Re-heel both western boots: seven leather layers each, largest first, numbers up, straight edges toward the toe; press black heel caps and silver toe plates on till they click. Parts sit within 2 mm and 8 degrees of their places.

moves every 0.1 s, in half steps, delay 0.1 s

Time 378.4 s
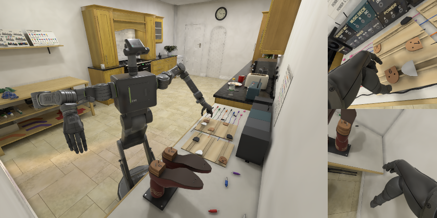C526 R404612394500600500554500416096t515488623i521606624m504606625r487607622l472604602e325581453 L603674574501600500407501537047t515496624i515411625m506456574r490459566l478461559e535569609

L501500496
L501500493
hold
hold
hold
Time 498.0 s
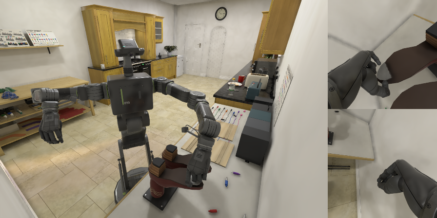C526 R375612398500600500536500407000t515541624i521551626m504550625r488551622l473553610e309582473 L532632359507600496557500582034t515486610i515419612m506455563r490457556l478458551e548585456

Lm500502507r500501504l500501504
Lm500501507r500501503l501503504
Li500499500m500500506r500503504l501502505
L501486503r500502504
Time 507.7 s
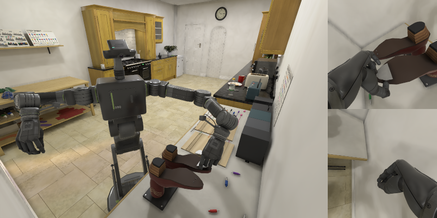C526 R365612380500600500536500407000t515541624i521551626m504550625r488551622l473553610e299582454 L546631380486599509555500584035t515488611i515418612m506457571r490459561l478460555e560587471

L500472500498500499500r500502504l501501504
L497456501494502494500i500500501r500501503l500500502
L495452504491506485500m500500501r500500502l500500501
L492464505488508481500r500499501
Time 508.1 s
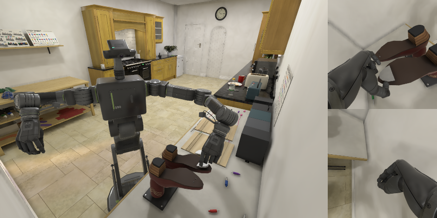C526 R365612380500600500536500407000t515541624i521551626m504550625r488551622l473553610e299582454 L545625380489599507555500583035t515488611i515418612m506457573r490461565l479461559e560585471

L493486503490508482500r500499501
L496502502493506489500
Lr500500501
hold
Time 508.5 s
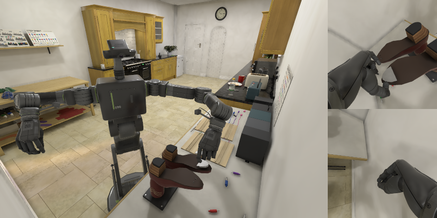C526 R365612381500600500536500407000t515541624i521551626m504550625r488551622l473553610e299582454 L545623380501600501559499580035t515488611i515418613m506457574r490460566l479461559e561583474

hold
hold
L499520502
L499540502e501510503
L501548503
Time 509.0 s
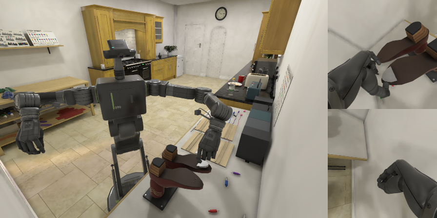C526 R365612380500600500536500407000t515541624i521551626m504550625r488551622l473553610e299582454 L544626380500600501560499580035t515488611i515418613m506457574r490460566l479461559e561585474

L502540501500500500500
L501534503
L500522500
L500512500
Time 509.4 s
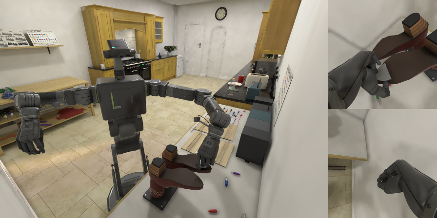C526 R365612380500600500536500407000t515541624i521551626m504550625r488551622l473553610e299582454 L545633381500600501560499580035t515488611i515418613m506457574r490460566l479461559e561587475

hold
hold
hold
Lt501497497i501503496
Lt502491496i502508495
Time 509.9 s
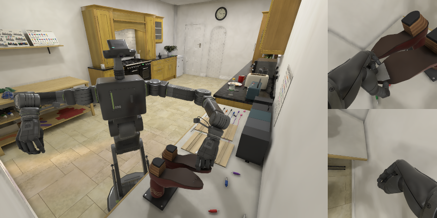C526 R365612381500600500536500407000t515541624i521551626m504550625r488551622l473553610e299582454 L544634381501600501559499580035t515488611i515418613m506457574r490460566l479461559e561587474

Lt500497500i500502500
Lt500496502i501506502m500500498r500499498l500500499
Lt499495502i501509501m500500497r500500497l501500497
Lt500493500i501510499m500500497
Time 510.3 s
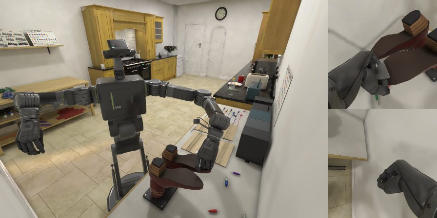C526 R365612380500600500536500407000t515541624i521551626m504550625r488551622l473553610e299582454 L544635380500600501560499580029t516483609i515420611m506457574r490460566l478461559e561587474

L502498504i502511497m500500497r500500497
R502498501 L502478504502500501500m500500497r500500497l501500498
L504458505503498502500m500500497l500500498
L508454503511496516500t500495498m500500497r500500497l500500498
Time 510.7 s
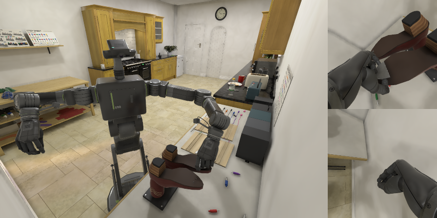C526 R365612380500600500536500407000t515541624i521551626m504550625r488551622l473553610e299582454 L544634380500600502559499580026t516480610i515422612m506457570r490460562l479461556e561587474

L508470498519494531500t501493498i501508498m500500497l500500498
L508504495517494530500i501507498m500500497r500500497l500499498
L505534496511496516500m500500497r500499497l500499498
L504530498
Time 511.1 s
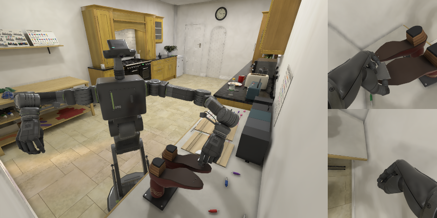C526 R365612381500600500536500407000t515541624i521551626m504550625r488551622l473553610e299582454 L545628380484598511556500583027t516482610i516423611m506457566r491460559l479460553e559586469

L502510501
Lm500499499r499499499l500499499
hold
hold
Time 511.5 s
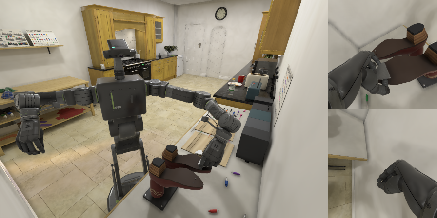C526 R365612380500600500536500407000t515541624i521551626m504550625r488551622l473553610e299582454 L545632380482597513556500583027t516482610i516423611m506456564r490459557l479459552e559588468

L502502501498500499500m500499499r500498499
L504504500498500496500
L506506502497502493500
L503506502
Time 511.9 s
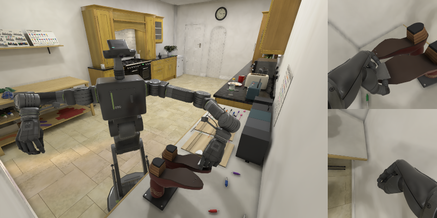C526 R365612380500600500536500407000t515541624i521551626m504550625r488551622l473553610e299582454 L546633380483598512556500583028t516482610i516423611m506455563r490457556l478459551e559588469

L502506501e501496503
L500506500
L500504500
hold
